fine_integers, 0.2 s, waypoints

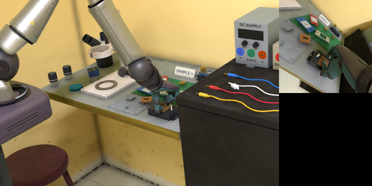R 499 -228 18, 4 0 -100, 100 7 4, 15, tips 17 26 106, 17 68 107, 6 44 74, -10 40 66, -22 39 59. Camera -593 -1151 742, 66 63 -41, 64 -76 -13
49926,-22818,1797,21220,22720,462,1459,1692,2604,10585,1722,6756,10728,602,4369,7384,-979,4038,6568,-2153,3911,5943

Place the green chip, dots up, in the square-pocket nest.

49988,-22809,2428,21206,22713,495,1590,1668,2427,10604,1711,6690,10763,601,4347,7352,-999,4028,6533,-2131,3908,5889
